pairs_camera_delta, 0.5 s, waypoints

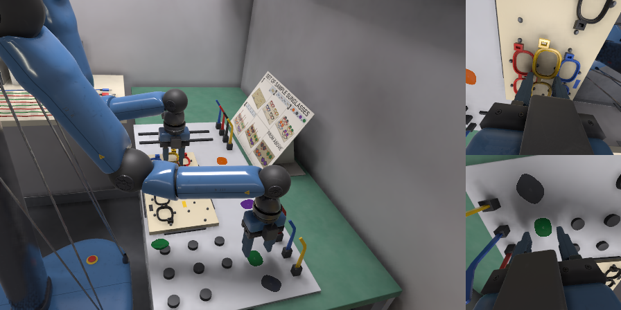R 64 244 835, -13 83 55, -92 10 -37, 53. L -204 20 1087, -13 83 55, -95 6 -31, 40. Base. Camera 1503, 13 -83 -54

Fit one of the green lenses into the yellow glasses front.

R: position x=+0 y=+0 z=+0 | L: position x=+66 y=+74 z=-79 rotation rx=-0.3 ry=-0.3 rz=-0.5 grip=-10 | base forward=+0 left=+0 turn_left=+0.0
